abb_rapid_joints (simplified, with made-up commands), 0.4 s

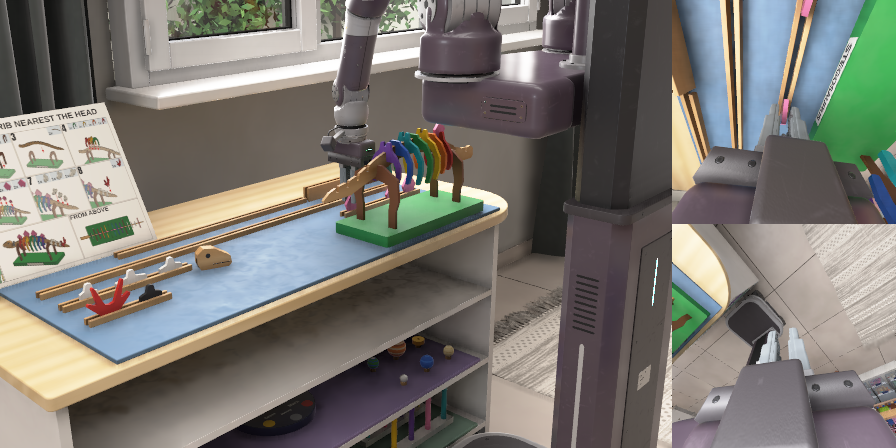R joints 71 -10 52 109 0 28 -43, 145 -440 1008, 0 0 -100, -47 -88 0, 16. L joints -25 60 32 64 1 24 -66, 458 2 784, 0 0 -100, -100 0 0, 16. Torso joints 780. Base. Camera -695 1237 1280, 66 -68 -31, -72 -69 -2
T_ROB_R: MoveAbsJ [71.4,-10.0,52.3,109.2,-0.2,28.5,-43.3], v10, fine, tool0;
T_ROB_R: g_MoveTo 16.5;
T_ROB_L: MoveAbsJ [-24.9,60.4,31.7,63.8,0.7,23.9,-65.6], v10, fine, tool0;
T_ROB_L: g_MoveTo 15.7;
Set_torso [780.3];
Set_base [0.0,0.0,0.0];

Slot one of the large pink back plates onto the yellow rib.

T_ROB_R: MoveAbsJ [71.4,-9.9,52.3,109.2,-0.2,28.5,-43.3], v10, fine, tool0;
T_ROB_L: MoveAbsJ [-24.9,60.6,31.6,63.6,0.6,24.1,-65.5], v10, fine, tool0;
T_ROB_L: g_MoveTo 0.0;
Set_base [0.0,-0.2,0.0];
